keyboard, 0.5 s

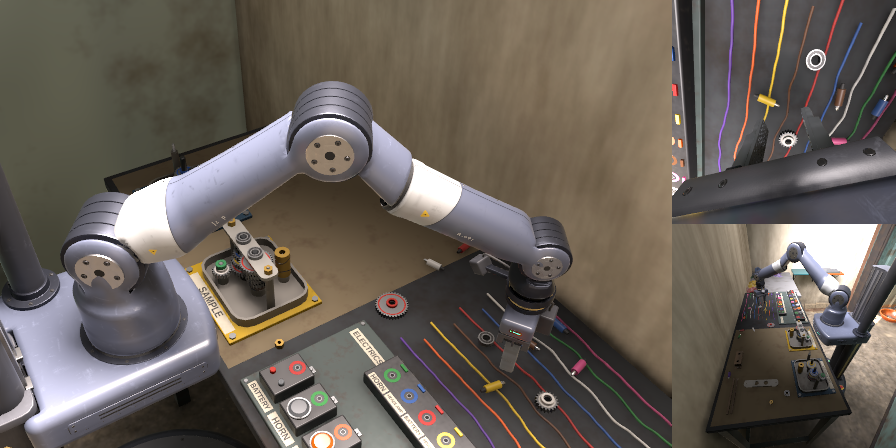R 288 861 668, 0 100 0, 44 0 90, 45. Base. Camera 939, 1 67 75, 100 -1 0

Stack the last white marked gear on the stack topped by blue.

> d55 f27 s41
